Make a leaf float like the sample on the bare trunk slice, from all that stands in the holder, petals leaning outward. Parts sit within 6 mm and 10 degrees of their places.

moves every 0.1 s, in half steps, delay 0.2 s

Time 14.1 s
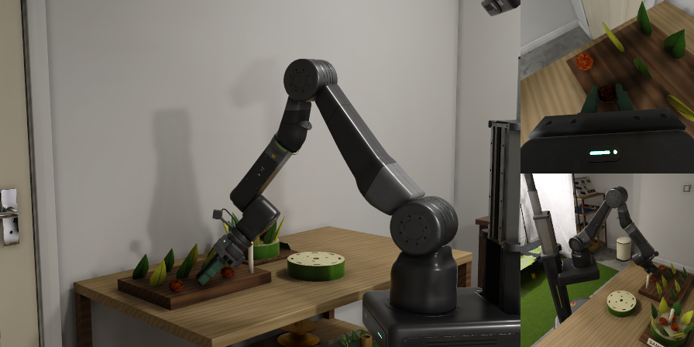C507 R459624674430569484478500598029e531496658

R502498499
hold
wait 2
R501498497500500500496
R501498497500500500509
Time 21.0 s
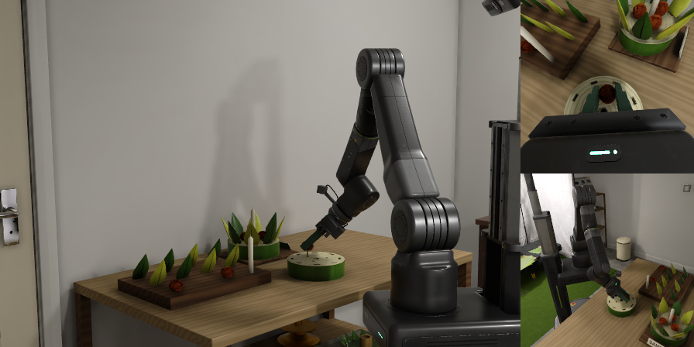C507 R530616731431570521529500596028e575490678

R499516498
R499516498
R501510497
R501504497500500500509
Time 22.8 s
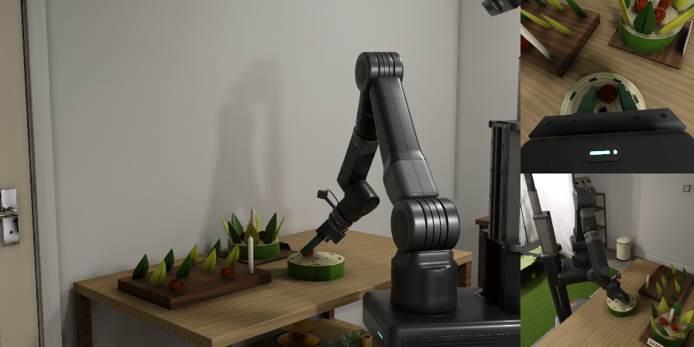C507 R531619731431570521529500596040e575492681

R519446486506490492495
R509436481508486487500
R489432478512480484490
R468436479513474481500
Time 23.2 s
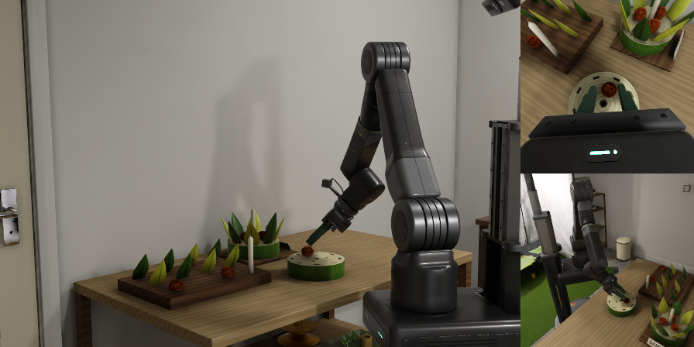C507 R535610729433572520525496597040e577486673

R447444479514472479496
R430454478517470480500
R417462476515470481495
R408468474515470483500
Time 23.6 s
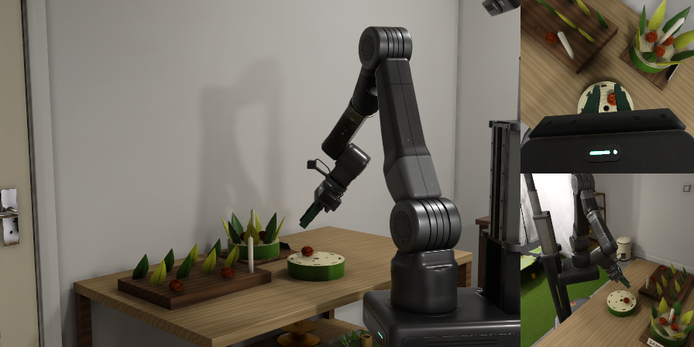C507 R527597724441579515504484599026e574478658

R402476474515470483500
R397482474516470484500
R395490474516472484500
R395494474516474484500
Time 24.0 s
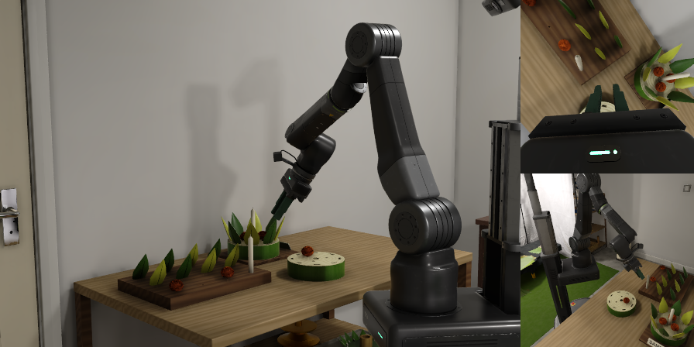C507 R506591720449585512479474594021e566477650

R394500475517476486500
R392506477519478488500
R395514480521480485500
R400524481522482485500
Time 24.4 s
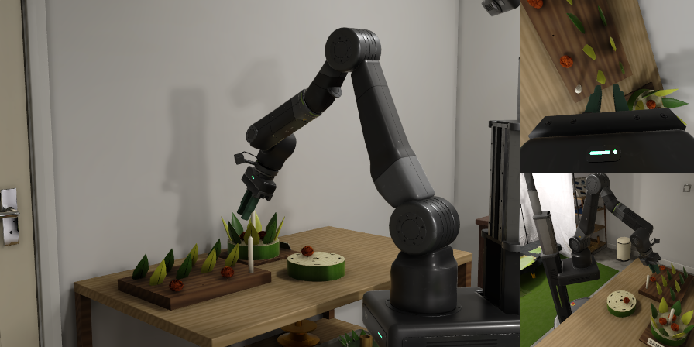C507 R483590715457589513458467585021e554480648

R410534486522484485500
R422542491521486485500
R440544496519490488500
R460542498516494491500
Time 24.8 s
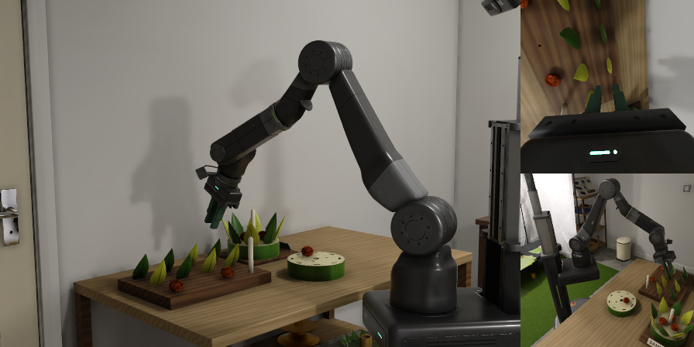C507 R462597712466591523443461573021e539487647

R477530501511496494500
R490520503505498496500
R499508503
R502502499
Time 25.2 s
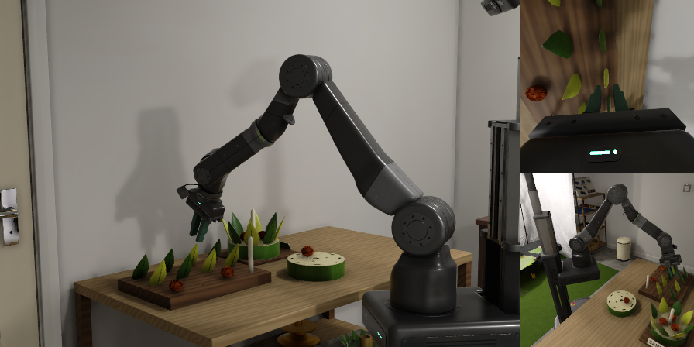C507 R454605712471591530437458566021e527494648

hold
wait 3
R506498498
hold
hold
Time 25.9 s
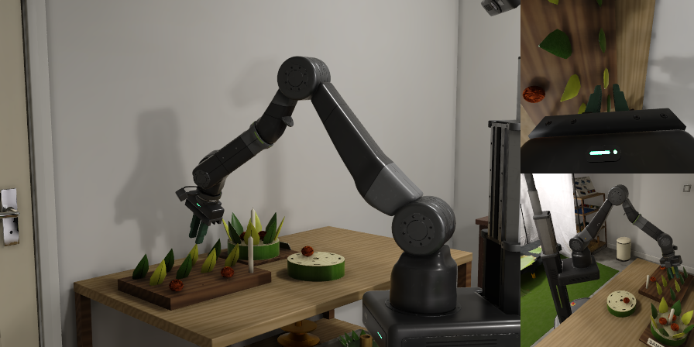C507 R454606713472591530437459566021e526495648

R502498499
hold
R502500499
R499508503
R494522506
R487542512
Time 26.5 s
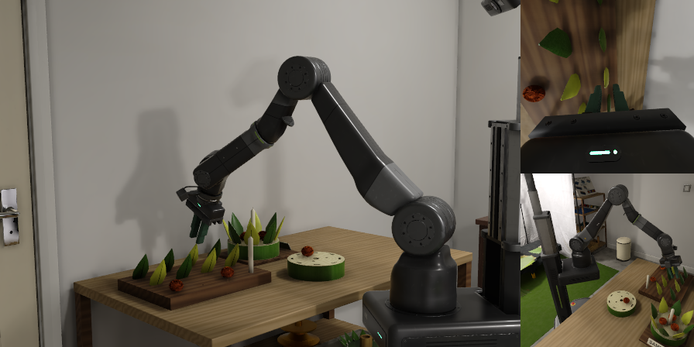C507 R454606713472591530437459566021e526495649

R483558518
R483560518
R486550515
R492532509
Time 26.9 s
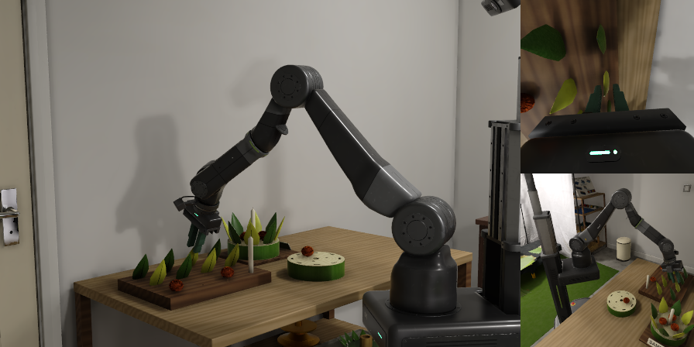C507 R451615716472591530437459566021e521501652

R497516505
R500504500
hold
hold
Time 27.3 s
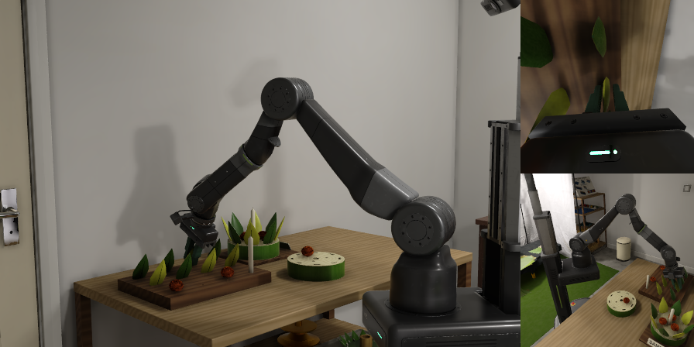C507 R449623718472591530437459566021e517507655

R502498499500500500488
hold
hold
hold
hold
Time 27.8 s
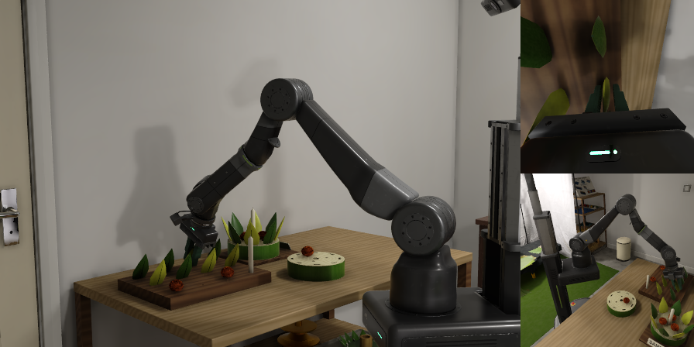C507 R449623719472591530437459566021e517508655

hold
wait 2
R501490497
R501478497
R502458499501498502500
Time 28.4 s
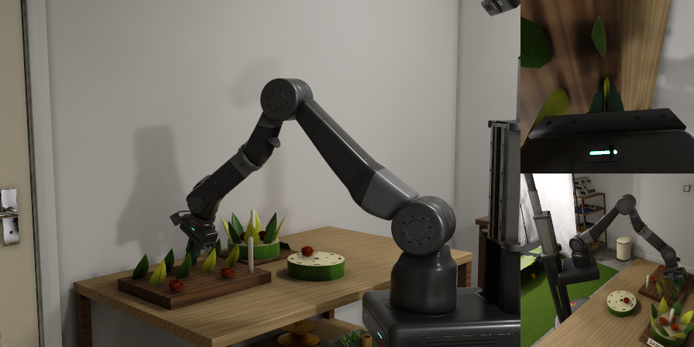C507 R449623718472591530437459566010e517508655

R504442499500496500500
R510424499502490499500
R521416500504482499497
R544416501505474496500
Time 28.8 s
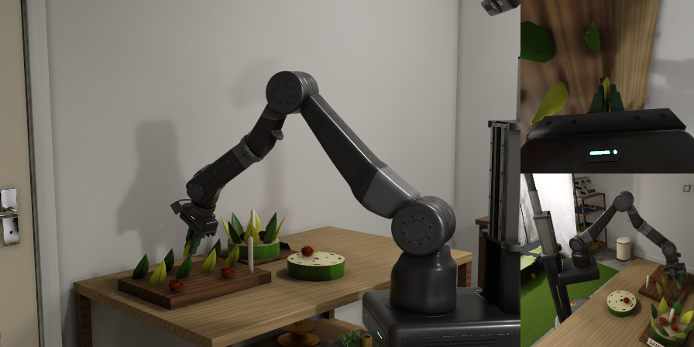C507 R449614718471591530436459564010e520504654

R566422502505468494500
R583432505505468494500
R596444505504472492500
R604456505502478493500
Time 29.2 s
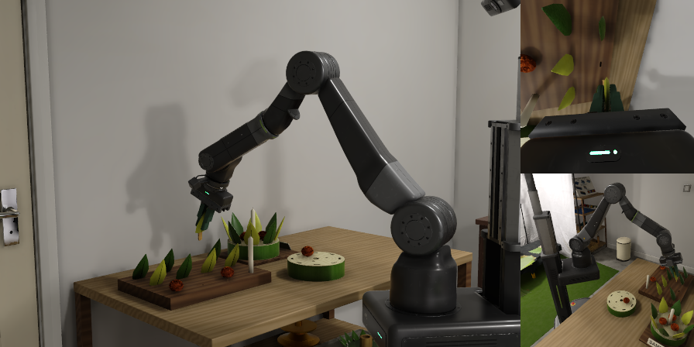C507 R459596719468591527423458549009e532492651

R609464506502482493500
R614472508502484493500
R614478508500484494500
R613484506498486494500
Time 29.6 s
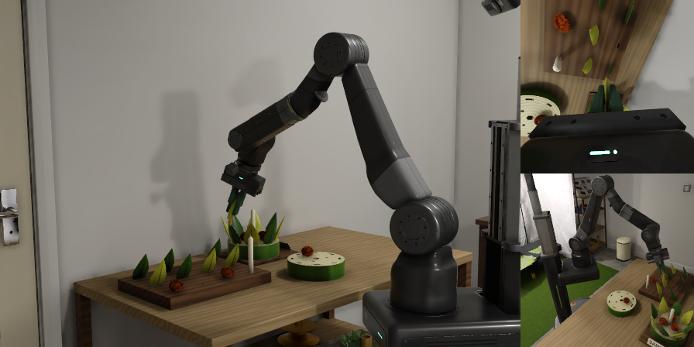C507 R482588720468592523415461535009e548482648

R613490506498490494500
R614496508499492496500
R614500508499490496500
R615506506499490496500
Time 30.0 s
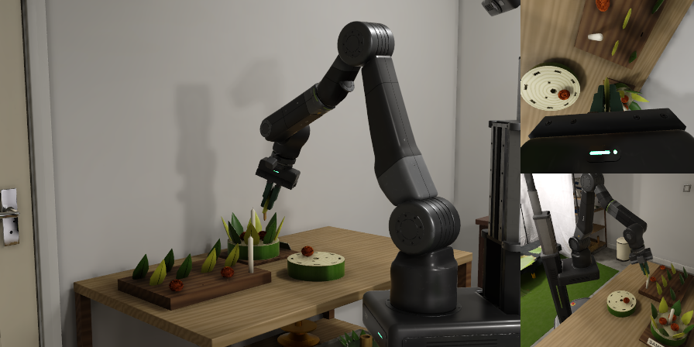C507 R506585722469593519410464527009e561477645

R613510506499492496500
R611518507497492497500
R609528506496490499500
R602542504494486500500
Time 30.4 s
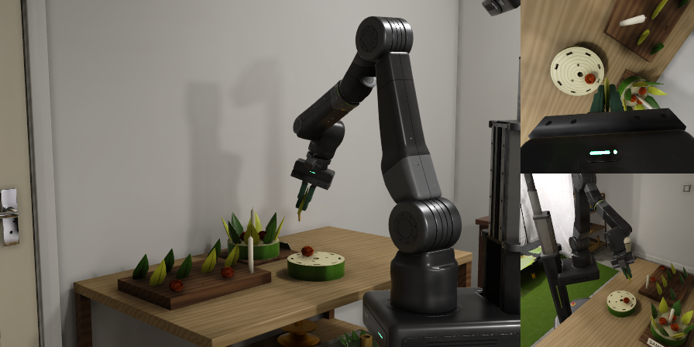C507 R531587724469594516408466521009e572474644

R592552505494484500500
R571564501492480502500
R549570497493476504500
R526562496495482504500
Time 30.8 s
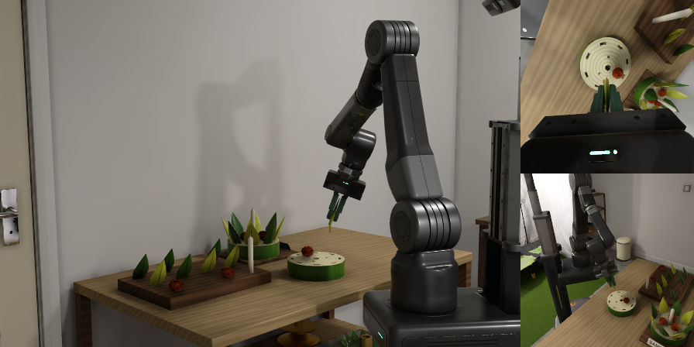C507 R552596725467594508407466512009e577475651

R510548497499490503500
R501532497500496500500
R499520498
R499508498
